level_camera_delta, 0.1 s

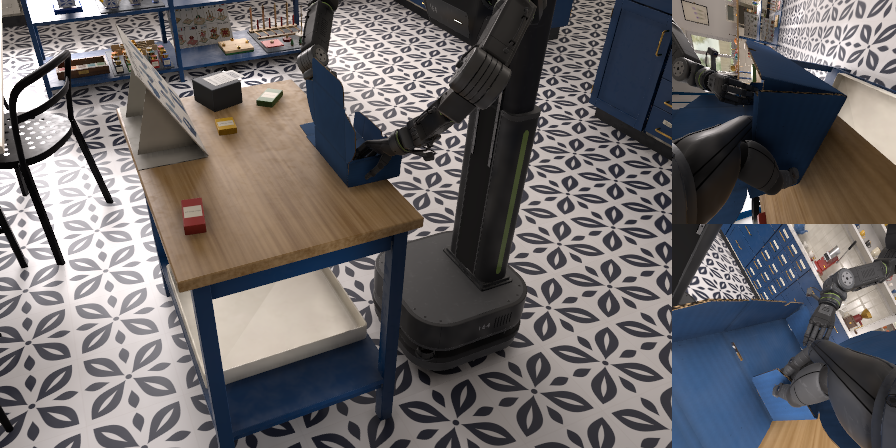R -13 822 1589, -12 98 -19, 64 -7 -77, 0, tips 13 36 104, 17 46 106, 4 44 105, -13 40 102, -24 42 92. L 79 841 1385, -56 77 -30, 47 0 -88, 19, tips 13 -27 103, 17 -59 105, 4 -58 105, -10 -56 102, -23 -58 91. Base. Camera 1651, 0 59 81, 100 0 0

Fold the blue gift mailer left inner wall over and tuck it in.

R500500500500500500501t498532480i498474485m500493496r504492495l500501500 L500500500500500500482t502485495i500508498m500506498r500503500l500503500 B500500500
